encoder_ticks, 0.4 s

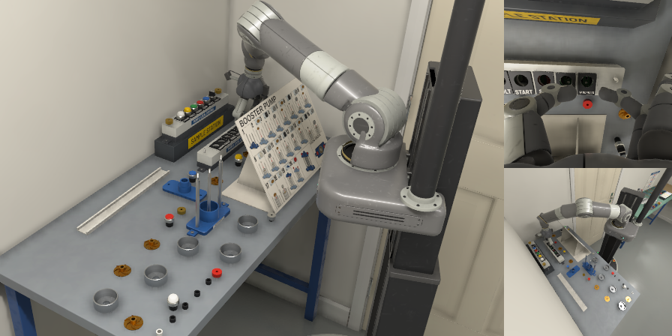R joints 28 68 -47 76 42 62 4, 459 -564 938, 8 -8 -99, -33 -94 5, 34, tips 0 -30 158, 30 121 160, 0 27 160, -30 123 159. Torso joints 893. Base. Camera 139 1292 1903, 13 -84 -53, -98 -19 6
2365,2821,1513,2918,2521,2756,2097,34,0,-30,158,30,121,160,0,27,160,-30,123,159,893,0,0,2048

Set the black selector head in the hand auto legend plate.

2361,2801,1504,2922,2502,2774,2098,34,0,-30,158,30,125,156,0,27,160,-30,125,157,893,0,0,2048
